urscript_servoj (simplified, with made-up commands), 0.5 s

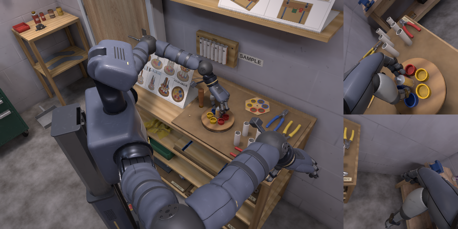R joints -11 127 18 115 100 -49 42, 504 -327 307, 0 0 -100, 100 0 0, 96, tips 15 -12 123, 21 106 124, 4 106 125, -13 107 122, -28 104 102. L joints 93 60 -106 105 103 -43 -27, 509 200 91, 0 1 -100, -44 90 1, 32, tips 16 -23 124, 24 -70 125, 6 -69 125, -10 -40 59, -22 -40 54. Torso joints 716. Base. Camera 113 -656 1004, 13 70 -70, 96 -27 -9
right: servoj([-0.2007, 2.2091, 0.3200, 2.0002, 1.7478, -0.8519, 0.7351])
right: rq_move(0)
right: set_thumb([0.015, -0.012, 0.123])
right: set_index([0.021, 0.106, 0.124])
right: set_middle([0.004, 0.106, 0.125])
right: set_ring([-0.013, 0.107, 0.122])
right: set_little([-0.028, 0.104, 0.102])
left: servoj([1.6162, 1.0444, -1.8428, 1.8408, 1.8040, -0.7448, -0.4651])
left: rq_move(171)
left: set_thumb([0.016, -0.023, 0.124])
left: set_index([0.024, -0.070, 0.125])
left: set_middle([0.006, -0.069, 0.125])
left: set_ring([-0.010, -0.040, 0.059])
left: set_little([-0.022, -0.040, 0.054])
set_torso([0.716])
set_base([0.000, 0.000, 0.0000])

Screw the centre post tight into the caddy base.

right: servoj([-0.2020, 2.2091, 0.3211, 1.9978, 1.7500, -0.8528, 0.7329])
left: servoj([1.6863, 1.0534, -1.9391, 2.0668, 1.0437, -0.7908, 0.7740])
left: rq_move(169)
left: set_thumb([0.015, -0.023, 0.125])
left: set_middle([0.006, -0.071, 0.125])
left: set_ring([-0.010, -0.041, 0.064])
left: set_little([-0.022, -0.040, 0.058])
set_torso([0.714])
set_base([0.000, 0.000, 0.0003])
